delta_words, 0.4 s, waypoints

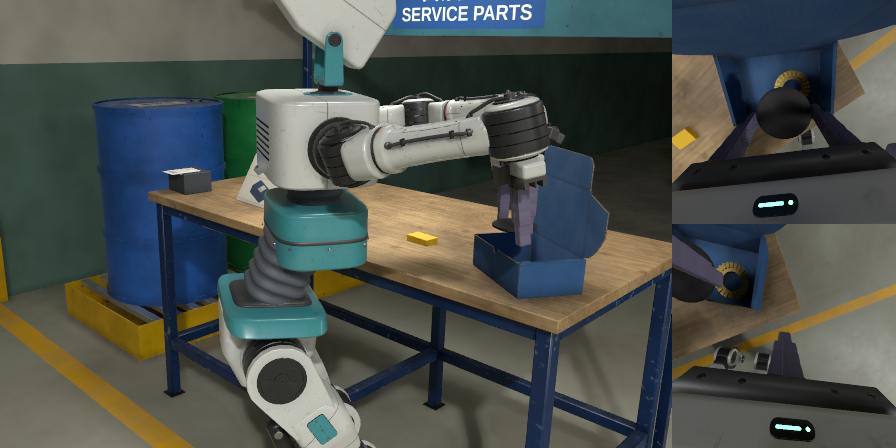R 373 379 1297, 16 99 5, 27 0 -96, 0. L 409 402 1501, 0 100 0, 26 0 -97, 99. Base. Camera 542, 0 26 96, 100 -1 0

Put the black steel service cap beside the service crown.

R right 0 tipaway 0 open 3 L right 25 down 37 near 18 cw 2 close 10 B500500499
